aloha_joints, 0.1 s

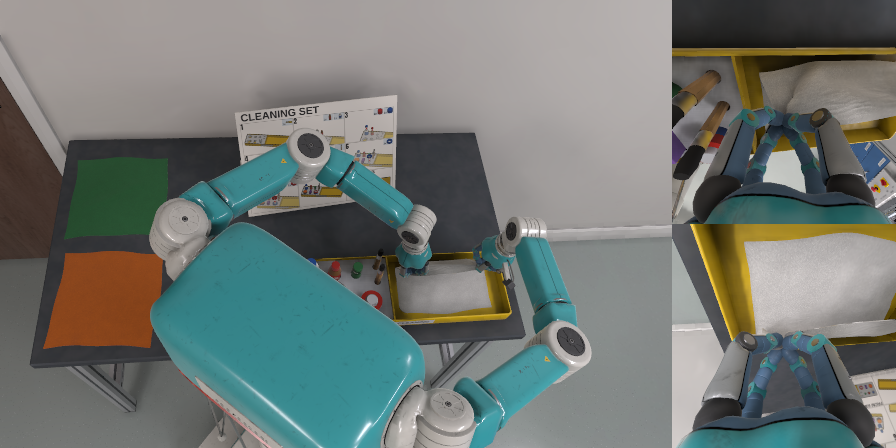R joints 64 38 -67 67 84 -74 -49, 550 -196 895, -1 18 -98, 5 98 18, 3, tips 0 -11 122, 7 0 120, 0 5 119, -8 0 121. L joints 82 11 -90 76 -98 64 79, 425 -62 893, 5 -13 -99, 100 -6 6, 0, tips 0 6 118, 8 0 120, 0 -8 120, -5 0 118. Torso joints 522. Base. Camera -219 -175 2167, 43 23 -87, 59 -80 8
[1.438, 0.200, -1.572, 1.333, -1.704, 1.113, 1.384, 0.00, 0.000, 0.006, 0.118, 0.008, 0.000, 0.120, 0.000, -0.008, 0.120, -0.005, 0.000, 0.118, 1.123, 0.659, -1.166, 1.169, 1.467, -1.299, -0.849, 0.02, 0.000, -0.011, 0.122, 0.007, 0.000, 0.120, 0.000, 0.005, 0.119, -0.008, 0.000, 0.121, 0.522, 0.000, 0.000, 0.000]

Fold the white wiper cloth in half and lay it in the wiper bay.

[1.423, 0.179, -1.574, 1.326, -1.706, 1.101, 1.395, 0.00, 0.000, -0.006, 0.110, -0.015, 0.000, 0.103, 0.000, 0.014, 0.103, 0.015, 0.000, 0.103, 1.102, 0.680, -1.173, 1.198, 1.462, -1.303, -0.842, 0.00, 0.000, -0.003, 0.118, -0.002, 0.000, 0.115, 0.000, -0.002, 0.115, 0.002, 0.000, 0.115, 0.522, 0.000, 0.000, 0.000]
